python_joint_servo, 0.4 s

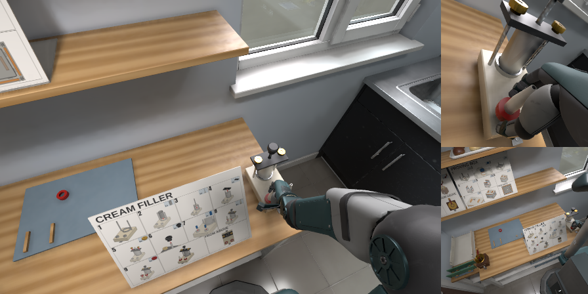R joints -67 34 128 -20 16, 230 457 63, -14 10 -98, 59 81 0, 45, tips 14 17 125, 21 76 125, 4 76 125. Torso joints 706. Base. Head 72 54. Camera -37 242 787, 18 55 -81, 95 -31 0
arm.servo_j([-1.165, 0.587, 2.237, -0.346, 0.287])
arm.gripper.move(0.045)
arm.move_thumb(0.014, 0.017, 0.125)
arm.move_index(0.021, 0.076, 0.125)
arm.move_middle(0.004, 0.076, 0.125)
torso.move(0.706)
base.move(0.000, 0.000, 0.000)
head.move(1.250, 0.948)

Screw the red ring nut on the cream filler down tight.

arm.servo_j([-1.192, 0.581, 2.214, -0.304, -0.029])
arm.gripper.move(0.044)
arm.move_thumb(0.015, 0.017, 0.124)
arm.move_index(0.021, 0.077, 0.125)
arm.move_middle(0.004, 0.076, 0.126)
head.move(1.248, 0.948)
